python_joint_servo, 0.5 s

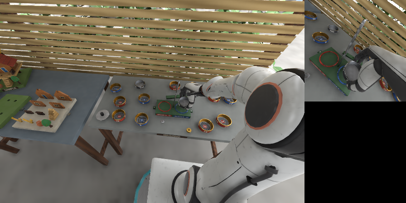R joints 11 3 130 49 28 -78, 556 5 107, -2 10 -99, 97 25 0, 83, tips 21 15 177, 34 119 178, 9 120 178, -15 61 79, -31 60 72. Torso joints 475. Base. Camera 17 166 736, 63 8 -77, 12 -99 0
arm.servo_j([0.196, 0.055, 2.268, 0.850, 0.485, -1.369])
arm.gripper.move(0.083)
arm.move_thumb(0.021, 0.015, 0.177)
arm.move_index(0.034, 0.119, 0.178)
arm.move_middle(0.009, 0.120, 0.178)
arm.move_ring(-0.015, 0.061, 0.079)
arm.move_little(-0.031, 0.060, 0.072)
torso.move(0.475)
base.move(0.000, 0.000, 0.000)

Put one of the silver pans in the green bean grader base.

arm.servo_j([0.188, 0.072, 2.282, 0.916, 0.460, -1.421])
arm.gripper.move(0.069)
arm.move_thumb(0.023, 0.044, 0.174)
arm.move_index(0.033, 0.105, 0.177)
arm.move_middle(0.009, 0.104, 0.176)
arm.move_little(-0.030, 0.059, 0.072)
base.move(0.000, 0.000, 0.001)
